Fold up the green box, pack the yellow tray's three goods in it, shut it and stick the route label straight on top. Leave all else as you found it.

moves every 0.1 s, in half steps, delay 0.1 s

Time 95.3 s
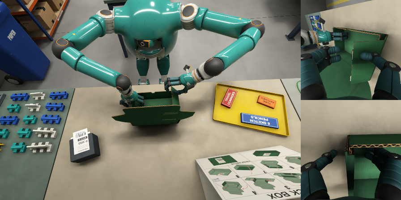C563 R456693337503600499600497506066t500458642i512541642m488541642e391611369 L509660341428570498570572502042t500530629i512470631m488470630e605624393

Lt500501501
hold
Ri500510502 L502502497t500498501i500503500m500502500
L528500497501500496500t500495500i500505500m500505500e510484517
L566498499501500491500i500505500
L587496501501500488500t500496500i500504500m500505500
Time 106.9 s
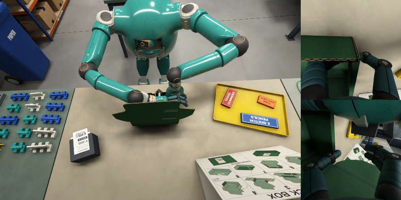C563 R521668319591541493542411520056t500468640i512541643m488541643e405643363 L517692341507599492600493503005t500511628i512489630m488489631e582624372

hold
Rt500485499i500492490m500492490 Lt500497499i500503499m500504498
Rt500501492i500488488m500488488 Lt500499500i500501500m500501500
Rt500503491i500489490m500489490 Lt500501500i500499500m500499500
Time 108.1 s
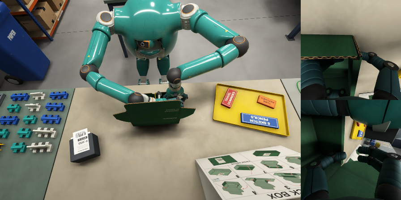C563 R521673319590543494543412519022t500482627i512522629m488521629e405645363 L517693340507599493600493503029t500524629i512478630m488477631e582624371

Rt500494503i500500502m500501502
hold
hold
R500496500t500495502
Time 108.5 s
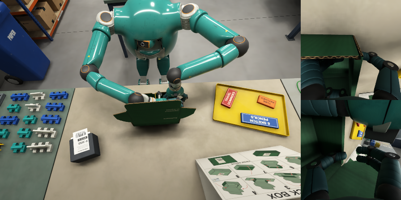C563 R521673319590542494543411519021t500482628i512520630m488520630e405645363 L517693340507599492600493503030t500524630i512477630m488477631e582624372

R500484500t500495502
R500464500
R498442499501500503500t500499500
R480444501500502510500
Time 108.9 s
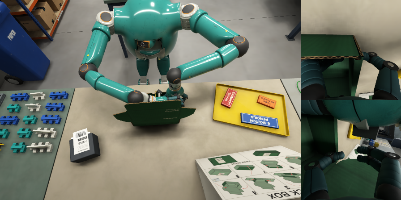C563 R521668319590543494543412518027t500477630i512520630m488521631e405643363 L517693340507599493600493503030t500524630i512477630m488477631e582624371

R448474506503504524500t500501500e466428504
R421504507506504533500t500501500e456428511
R412512506507504536500e458434515
R413514507506506538500 L499490502
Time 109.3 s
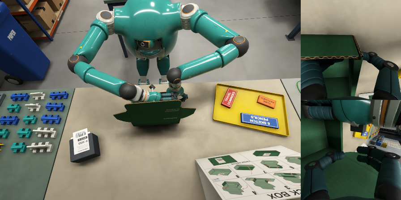C563 R508663320581559493559421515026t500478630i512520631m488521631e399629364 L517692340507599492600493503030t500524630i512477630m488477631e582624372

R417518509506506538500 L501466503
R426516510506504538500 L499438502
R439518515506502538500 L499422502
R454520517506502538500 L507422497501500506500
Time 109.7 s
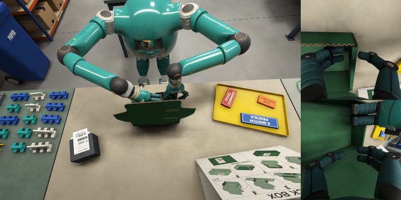C563 R491667322561579493579439509026t500478630i512520631m488521631e393618367 L517683341507599492600493503030t500524630i512477630m488477631e582621372

R466524518506502538500e526460498 L521440490503500517500
R474526521508502539500 L534460482504500527500
R478526522508502539500 L539480478502500533500
R481530521506502538500 L542492478501500537500
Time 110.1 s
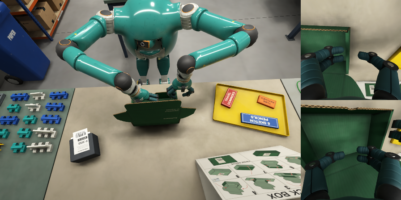C563 R483673326537593497593463505026t500478630i512520631m488521631e397610367 L522671338493600494600507503030t500524630i512477630m488477631e589617377

R483534518506502538500 L543496476500500539500
R488544511504502537500 L543494476500500539500
R495558497503500536500 L543494476501502537500
R498568482501500527500e563522485 L543496476501502537500e534508540
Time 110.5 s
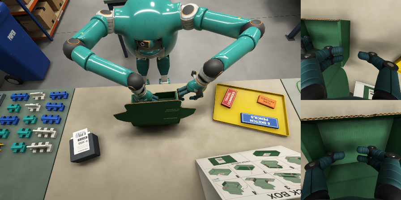C563 R479681329510599500599490503026t500478630i512520631m488521631e407608365 L530670333465593495594535503030t500524630i512477630m488477631e601620389

R500572471e546536485 L542496473501500537500
R500562471e521538490 L541496468501500537500
R500546483 L542496456501500537500
R501532496 L537498438502500533500
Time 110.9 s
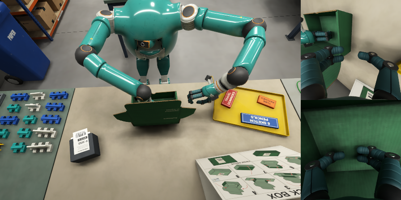C563 R479695324501600500600499502026t500478630i512520631m488521631e417615362 L539668326440580496580560503030t500524630i512477630m488477631e607623396

R502524501 L524500415501502520500
R502528501 L511502399500502510500
R500528500502500501500i500501501 L502504397
Rt500501502i500502502 L500504411
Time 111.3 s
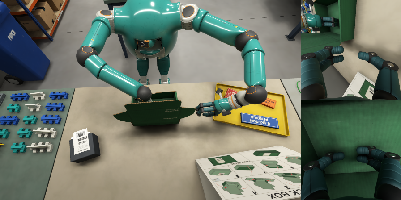C563 R479697323501600499600499502026t500477628i512520629m488520629e417617361 L543667308429570497570571503030t500524630i512477630m488477631e599630385

R499526502t500501501i500501501m500500501 L499502444
Rt500503501i500499501m500499501 Le480492487
Rt500505500i500497500m500497500
Rt500505500
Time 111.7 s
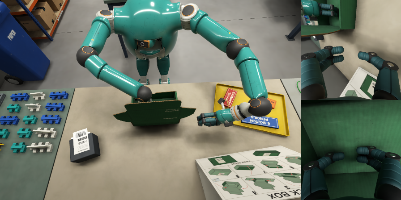C563 R479697323501600499600499502024t500478627i512519628m488519629e418617361 L543668299429571497571571503030t500524630i512477630m488477631e587631375

L494502498
Rt500501501 L462502503
Rt500500502i500500502m500500502 L432502515
Rt500499502i500501502m500501502 L445500545
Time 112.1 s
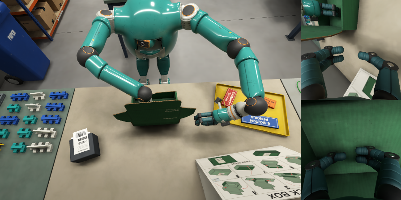C563 R480697323501600499600499503019t500481626i512517627m488518627e418617361 L538668300430571497571570503030t500524630i512477630m488477631e588631375

Rt500498503i500502503 L472500573e566488559
Rm500502503 L477500581e562484559
L464502572e541488542
Ri500503503 L441500552e517492518
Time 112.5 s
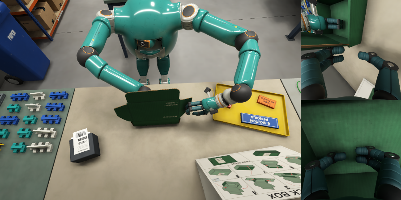C563 R480697323501600499600499503019t500481626i512517627m488518627e418617361 L530668314430571496571570503029t500524630i512479630m488477631e598630384

Rt500497503 L425500532i500498501e498496499
Rm500503503 L421500507e476502474
L417504487e460508459
L433502460e449508451
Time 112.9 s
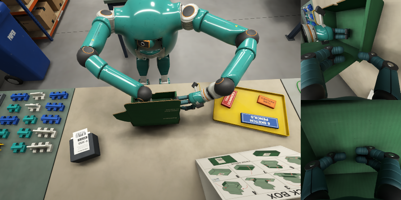C563 R479697323501600499600499502019t500481626i512517627m488517628e417617361 L516668320429571497571571503029t500524630i512477631m488480630e599629385

L456502446m500496501e450508456
L480500458m500497501
L493502478500500500500
L500502490m500498501
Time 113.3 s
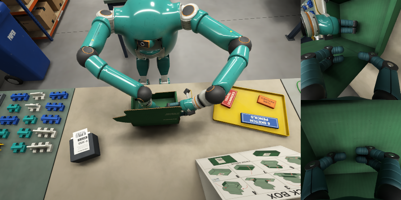C563 R479697323501600499600499502019t500481626i512517627m488517628e418617361 L507668312430571497571571503030t500524630i512477631m488477630e589630376

L500502493
L498502492
L500500490
L500500490
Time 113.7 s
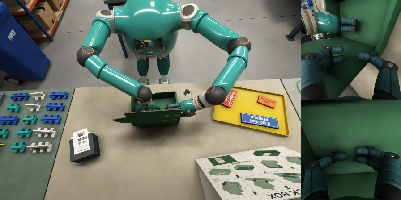C563 R479697323501600499600499502019t500481626i512517627m488517628e418617361 L508668311429571497571571503030t500524630i512477631m488477631e589631376

L501502496
L507502519
L516502544
L520500557
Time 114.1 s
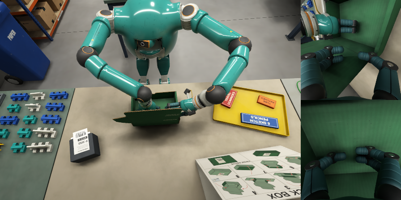C563 R479697323501600499600499502019t500481626i512517627m488517628e417617361 L508668314429571497571571503031t500524630i512477631m488476631e590631376

L521502558
L523500552m500501500e541486542
L526496547e537478542
L527494542e532484538
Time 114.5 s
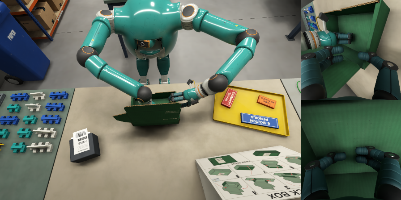C563 R479697323501600499600499502019t500481626i512517627m488517628e417617361 L513667326429571496571571503031t500524630i512477631m488476631e599628386

L525496538e527488535
L515498524m500501499
L506498506
hold
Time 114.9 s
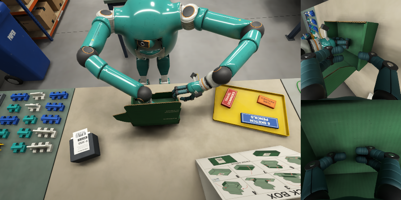C563 R479697323501600499600499502019t500481626i512517627m488517628e417617361 L518666333430571497571571503030t500524630i512477631m488477631e605625393

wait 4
L499500497
hold
hold
hold
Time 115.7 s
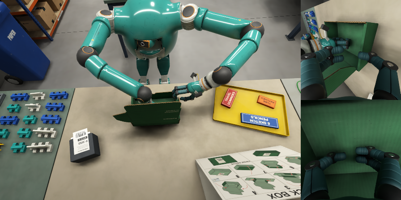C563 R479697323501600499600499502019t500481626i512517627m488517628e418617361 L518666333430571497571571503030t500524630i512477631m488477630e605625393

R496478507
R495434514t500496503i500504503m500504503
R498398521t500496501i500504501m500504501e483436515 L492500502500500493500
R494398527499498497500t500497501e474436521 L481500507500500486500
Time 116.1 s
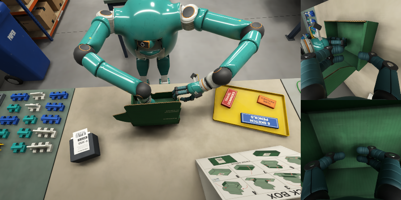C563 R479688325501600500600499502025t500478629i512520630m488521630e416613362 L518666332430571497571570503030t500524630i512477631m488477630e605625393

R469418520500498486500e437456522 L470504509502500475500
R441448506502500475500e401486525 L462510510504500466500
R426464491504500466500e385506531 L454502507500500461500
R419488488503500463500e386528534 L454508510500500461500
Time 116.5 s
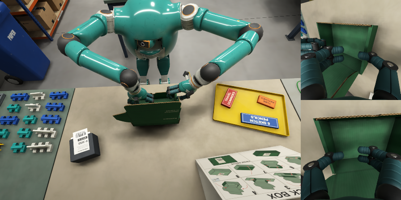C563 R471672328514599499599486503030t500476629i512523630m488523630e403603367 L511667334446584498584554503030t500524630i512477631m488477630e600622387

R420494487501500462500e390534542 L457506510501500462500
R421494485501498462500e402536545 L457510510501500462500
R422496483501498462500e415536547 L458522501501500462500
R420496482501500462500e427538544 L461538490501500462500
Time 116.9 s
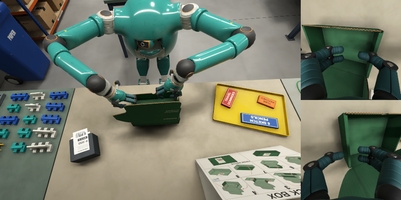C563 R454670325541591501591459504030t500476630i512523630m488523630e379610376 L502669336472596499596528504030t500524630i512477631m488477630e586617375

R420496482503500463500e438536542 L469562474503500463500
R422494476503498463500 L475582459501500467500
R435498454502498468500 L486590449500500478500
R452500429501500474500 L495580451500500490500
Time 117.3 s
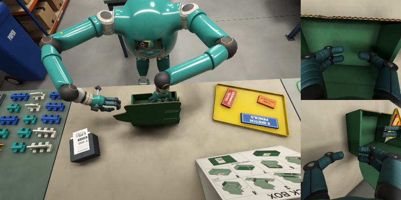C563 R437668320564577503577436503030t500476630i512523630m488523630e366618385 L496684330497600500600503504030t500524630i512477631m488477630e566619365

R479502413500500486500 L502562468
R498502407e579520433 L501540488498500499500e488514497
R506502420500500500500e587514436 L500528500
R504502440e577512451 L499528502
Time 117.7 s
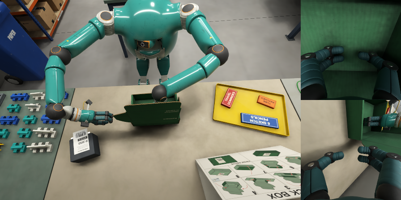C563 R433668302571570503570429503030t500476630i512523630m488523630e375625375 L496696324501600500600499504030t500524630i512477631m488477630e559626362

R502502465e550506473 L502526501
R501500484
hold
Lt500497500i500501501m500501501
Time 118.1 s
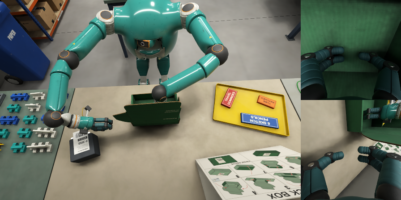C563 R433668296571570503570429503030t500476630i512523630m488523630e387627369 L496696324500600499600500504030t500525628i512478629m488478629e559626362

Lt500495499i500502500m500503500
L503524502t500494499i500503500
Lt500496500
R500498500
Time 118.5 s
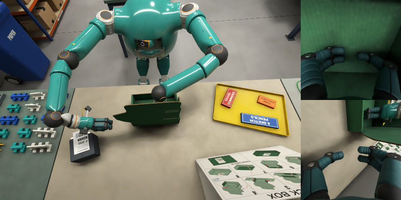C563 R433668296571570503570429503030t500476630i512523630m488523630e386627369 L495697324500600499600500504024t500521626i512480627m488480628e559626362

Lt500500502i500501502
R499500497 Lt500501502i500500502m500500502
Lt500502502i500499502m500499502
Li500499503
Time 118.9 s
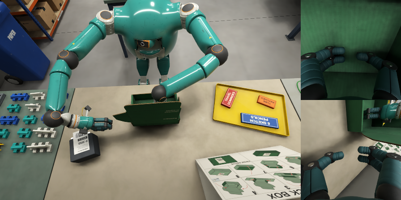C563 R433668296571570503570429503030t500476630i512523630m488523630e386627369 L495697324499600499600501504023t500520626i512480627m488480628e559626362

R508500498 Lt500503503i500498503m500498503
R528500497
R546500497
R551500496
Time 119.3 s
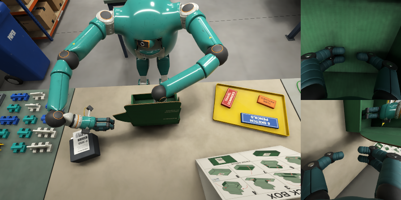C563 R437668296571570503570429503030t500476630i512523630m488523630e387627369 L495697324499600499600501504023t500520627i512480628m488480628e559626362

R544502506
R526502537
R508502566
R511500577
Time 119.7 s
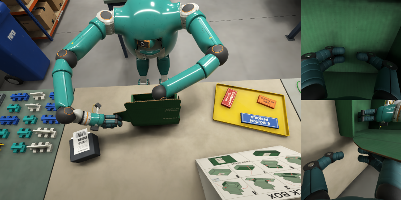C563 R445668301571570503570429503030t500476630i512523630m488523630e384626370 L495697324499600499600501504023t500520627i512480628m488480628e559626362

R528500577
R552498562i500501501
R570500543i500502501
R580502518 Lt500504503
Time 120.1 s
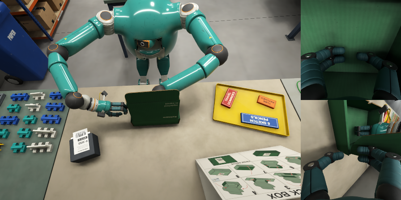C563 R452668316571570502570429503029t500476629i512521630m488523630e372624378 L495697324499600499600501504023t500520627i512480628m488480628e559626362

R583502498i500502501 Li500497503
R570502468i500501500m500504502e558498460
R553500447
R529502457m500503502
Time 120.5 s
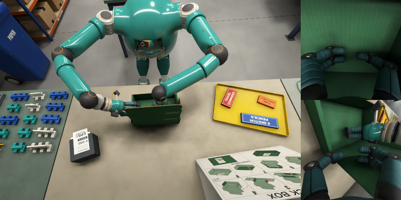C563 R467668313571570503570429503030t500476630i512523631m488522630e379624373 L495697324500600499600500504023t500521627i512480628m488480628e559626362

R510502478
R500502490m500502501
R500502493
R501502491
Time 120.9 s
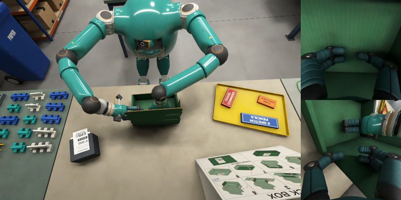C563 R469668309571570503570429503030t500476630i512523631m488523631e386625369 L495697324500600499600500504023t500521627i512480628m488480628e559626362

R501502491
R501502491
hold
R492502516
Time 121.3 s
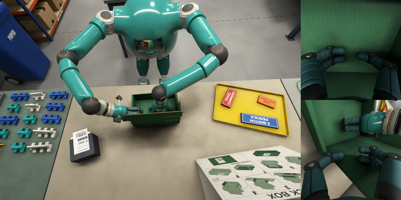C563 R469668308571570503570429503030t500476630i512523631m488523631e386626369 L495697324500600499600500504023t500521627i512480628m488480628e559626362

R483502544m500501500
R476502556
R475502558m500500499
R473500551e451486537
